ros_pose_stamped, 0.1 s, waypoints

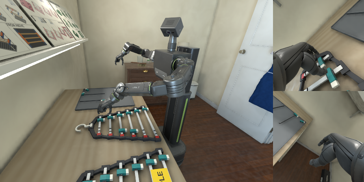R 379 -412 224, 0 0 -100, 96 -26 0, 36, tips 13 6 105, 12 72 106, 5 36 62, -8 34 56, -18 33 50. L 620 180 58, 14 -2 -99, -98 16 -14, 35, tips 13 -6 104, 13 -72 105, 5 -36 62, -8 -34 55, -18 -33 50. Base. Camera 674 857 523, -33 -84 -42, -94 35 4
right_pose: {position: {x: 0.3785, y: -0.4119, z: 0.2237}, orientation: {x: 0.795, y: 0.607, z: -0.001, w: 0.003}}
right_gripper: {position: 0.0356}
right_thumb: {thumb_x: 0.0127, thumb_y: 0.0060, thumb_z: 0.1046}
right_index: {index_x: 0.0125, index_y: 0.0722, index_z: 0.1056}
right_middle: {middle_x: 0.0052, middle_y: 0.0362, middle_z: 0.0620}
right_ring: {ring_x: -0.0081, ring_y: 0.0337, ring_z: 0.0555}
right_little: {little_x: -0.0177, little_y: 0.0332, little_z: 0.0498}
left_pose: {position: {x: 0.6202, y: 0.1803, z: 0.0584}, orientation: {x: -0.646, y: 0.760, z: -0.054, w: 0.045}}
left_gripper: {position: 0.0353}
left_thumb: {thumb_x: 0.0131, thumb_y: -0.0064, thumb_z: 0.1041}
left_index: {index_x: 0.0128, index_y: -0.0722, index_z: 0.1054}
left_middle: {middle_x: 0.0052, middle_y: -0.0364, middle_z: 0.0620}
left_ring: {ring_x: -0.0080, ring_y: -0.0336, ring_z: 0.0552}
left_little: {little_x: -0.0181, little_y: -0.0326, little_z: 0.0498}
base: {forward: 0.0000, left: 0.0000, turn_left: 0.000}

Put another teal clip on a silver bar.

right_pose: {position: {x: 0.3786, y: -0.4121, z: 0.2232}, orientation: {x: 0.796, y: 0.606, z: 0.002, w: 0.001}}
right_gripper: {position: 0.0361}
right_thumb: {thumb_x: 0.0128, thumb_y: 0.0059, thumb_z: 0.1049}
right_index: {index_x: 0.0125, index_y: 0.0724, index_z: 0.1056}
right_middle: {middle_x: 0.0052, middle_y: 0.0362, middle_z: 0.0621}
right_ring: {ring_x: -0.0082, ring_y: 0.0338, ring_z: 0.0547}
right_little: {little_x: -0.0183, little_y: 0.0331, little_z: 0.0490}
left_pose: {position: {x: 0.6198, y: 0.1803, z: 0.0605}, orientation: {x: -0.646, y: 0.761, z: -0.052, w: 0.042}}
left_gripper: {position: 0.0354}
left_thumb: {thumb_x: 0.0130, thumb_y: -0.0063, thumb_z: 0.1041}
left_index: {index_x: 0.0119, index_y: -0.0725, index_z: 0.1054}
left_middle: {middle_x: 0.0052, middle_y: -0.0362, middle_z: 0.0613}
left_ring: {ring_x: -0.0080, ring_y: -0.0337, ring_z: 0.0545}
left_little: {little_x: -0.0180, little_y: -0.0325, little_z: 0.0498}
base: {forward: -0.0002, left: 0.0003, turn_left: 0.000}
